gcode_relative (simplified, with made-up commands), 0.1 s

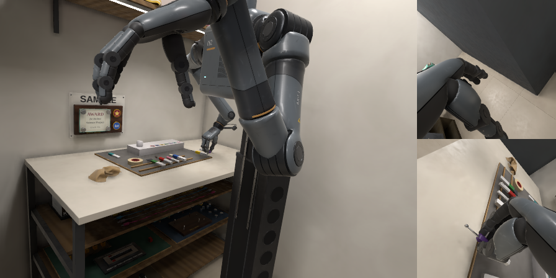R -130 -480 63, 0 -14 -99, 96 28 -4, 9, tips 17 33 123, 25 58 125, 6 59 125, -13 42 57. L 421 358 384, 1 0 -100, -100 0 -1, 96, tips 17 13 122, 29 -106 123, 6 -107 125, -18 -107 121. Base. Camera 502 704 402, -46 -87 -20, -89 44 11

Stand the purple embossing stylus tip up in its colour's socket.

T1 G91 G1 X4.3 Y-8.6 Z3.5 A0.1 B3.5 C5.8 S0.0
